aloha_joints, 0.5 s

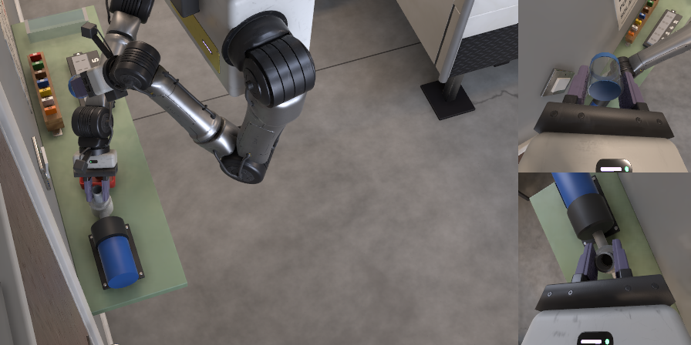R joints 3 23 -48 96 -146 39 -25, 352 -27 101, 32 62 -72, 89 -45 0, 26. L joints -1 -9 -49 138 -2 -98 142, 294 -91 414, 44 -57 -69, -90 -24 -37, 49. Torso joints 681. Base. Camera 546 993 1803, -28 -44 -85, -87 50 2
[-0.020, -0.152, -0.854, 2.405, -0.043, -1.703, 2.471, 0.52, 0.045, 0.405, -0.845, 1.683, -2.541, 0.684, -0.432, 0.28, 0.681, 0.000, 0.000, 0.000]

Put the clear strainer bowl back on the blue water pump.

[-0.019, -0.152, -0.854, 2.406, -0.043, -1.704, 2.471, 0.43, 0.046, 0.404, -0.845, 1.679, -2.540, 0.682, -0.433, 0.49, 0.681, 0.000, 0.000, 0.000]
